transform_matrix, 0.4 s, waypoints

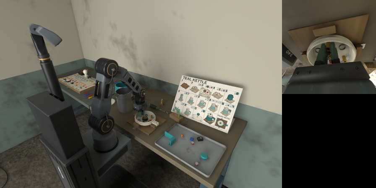R 393 -15 46, 0 1 -100, 100 -8 0, 13. Base. Camera -334 -654 736, 67 57 -47, 63 -78 -6
matrix: 0.076 0.997 0.002 0.393 0.997 -0.076 0.008 -0.015 0.008 0.001 -1.000 0.046; gripper: 0.013
base: 0.000 0.000 0.000

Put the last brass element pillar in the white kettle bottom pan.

matrix: 0.076 0.997 0.004 0.393 0.997 -0.076 0.007 -0.015 0.007 0.003 -1.000 0.036; gripper: 0.000
base: 0.000 0.000 -0.001
